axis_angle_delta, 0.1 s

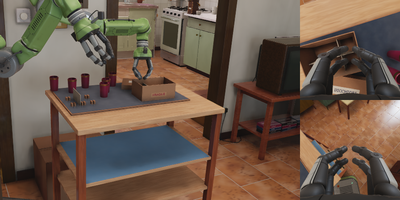R 512 -208 333, 62 -11 -78, -20 -98 -2, 10, tips 18 -13 147, 18 13 146, -18 13 146, -18 -13 146. L 602 366 117, 9 -33 -94, -97 -23 -1, 8, tips 18 12 146, 18 -12 146, -18 -11 145, -18 12 146. Base. Camera 725 -1422 618, -4 94 -33, 100 6 6

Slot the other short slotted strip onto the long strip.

right position: 0.0 0.0 0.0; rotation: 0.25 0.93 0.25 0.1; gripper: 1.0; thumb: 0.0 0.0 -0.1; index: 0.0 0.0 0.0; middle: 0.0 0.0 0.1; ring: 0.0 0.0 0.1
left position: -3.9 -1.9 1.2; rotation: -0.02 0.02 -1.00 21.5; gripper: 0.9; thumb: 0.0 0.1 0.0; index: 0.0 -0.1 0.1; middle: 0.0 -0.1 0.1; ring: 0.0 0.1 0.1
base: 0.0 0.0 0.0
